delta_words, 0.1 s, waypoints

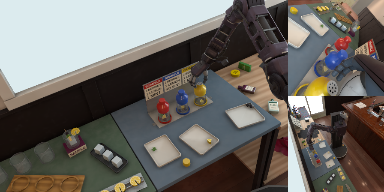R 145 840 1038, 0 100 5, -93 1 -37, 40, tips 12 13 104, 20 66 105, 5 66 106, -8 34 55, -18 33 50. Base. Camera 966, -9 64 76, 99 14 0

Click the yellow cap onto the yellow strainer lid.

R up 36 near 1 tipaway 0 open 1t500499500i500501500m500501500r500499501l500501499 B500500500
